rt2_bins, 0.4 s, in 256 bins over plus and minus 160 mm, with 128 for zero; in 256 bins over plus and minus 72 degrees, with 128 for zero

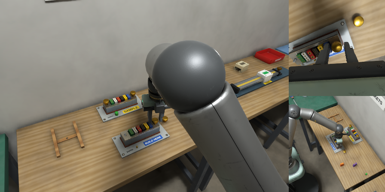R 515 -12 74, 0 0 -100, -31 -95 0, 35. Camera 83 303 632, 66 -40 -64, -49 -87 3

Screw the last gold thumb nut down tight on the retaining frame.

0 129 125 147 128 128 134 175
